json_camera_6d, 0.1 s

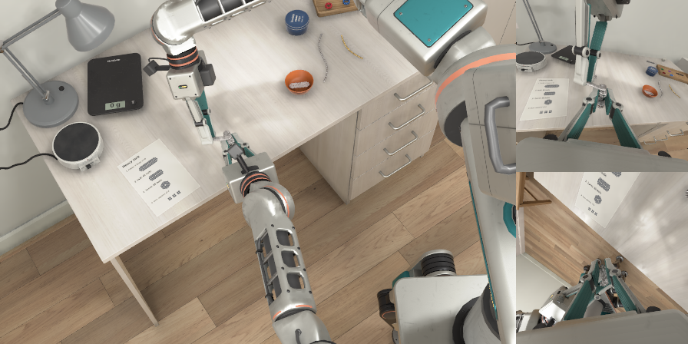R -111 -84 1444, 21 79 58, 16 -61 78, 15. L -59 -64 1448, -30 -51 81, 93 -35 13, 15. Camera 1372, -6 -49 -87
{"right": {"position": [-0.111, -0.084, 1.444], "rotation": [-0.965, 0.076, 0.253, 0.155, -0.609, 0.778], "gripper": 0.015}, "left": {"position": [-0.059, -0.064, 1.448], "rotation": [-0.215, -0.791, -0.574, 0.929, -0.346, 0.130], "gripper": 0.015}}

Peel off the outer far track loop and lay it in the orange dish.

{"right": {"position": [-0.116, -0.084, 1.446], "rotation": [-0.965, 0.074, 0.251, 0.156, -0.610, 0.777], "gripper": 0.000}, "left": {"position": [-0.059, -0.064, 1.447], "rotation": [-0.213, -0.790, -0.575, 0.929, -0.345, 0.129], "gripper": 0.000}}
